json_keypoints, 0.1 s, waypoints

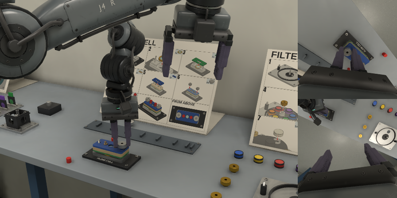R 398 -149 321, -6 21 -98, 97 -22 -10, 94. L 296 88 66, 0 0 -100, -98 22 0, 24. Base. Camera 124 -771 521, 26 90 -36, 96 -29 -3
{"right": {"points": [404.5, -173.8, 438.5, 342.5, -136.2, 327.1, 453.0, -161.5, 315.4]}, "left": {"points": [295.8, 88.6, 185.7, 274.6, 93.2, 65.7, 317.0, 83.5, 65.7]}, "base": [0.0, 0.0, 0.000]}

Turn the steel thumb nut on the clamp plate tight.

{"right": {"points": [405.1, -174.2, 439.6, 343.1, -136.6, 328.3, 453.7, -161.9, 316.5]}, "left": {"points": [296.4, 88.5, 186.3, 288.5, 94.6, 66.3, 303.9, 81.8, 66.3]}, "base": [0.2, -0.1, 0.000]}
